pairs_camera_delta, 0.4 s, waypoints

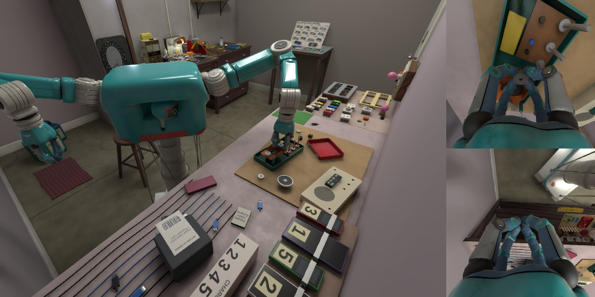R -551 33 677, 3 80 60, 99 -12 11, 5, tips 0 -9 124, 9 0 124, 0 9 123, -9 0 123. L 249 -17 896, 1 80 60, 96 -18 22, 17, tips 0 15 122, 15 0 122, 0 -16 123, -16 0 122. Base. Camera 598, -2 -80 -60

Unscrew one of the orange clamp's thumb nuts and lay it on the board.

R: position x=+0 y=+0 z=+0 grip=-1 thumb thumb_x=+0 thumb_y=+0 thumb_z=+0 index index_x=+0 index_y=+0 index_z=+0 middle middle_x=+0 middle_y=+0 middle_z=-1 ring ring_x=+0 ring_y=+0 ring_z=+0 | L: position x=+0 y=+0 z=+1 rotation rx=-0.6 ry=-30.1 rz=-22.9 grip=-15 thumb thumb_x=+0 thumb_y=-15 thumb_z=-9 index index_x=-21 index_y=+0 index_z=-13 middle middle_x=+0 middle_y=+25 middle_z=-16 ring ring_x=+24 ring_y=+0 ring_z=-15 | base forward=+0 left=+0 turn_left=+0.0
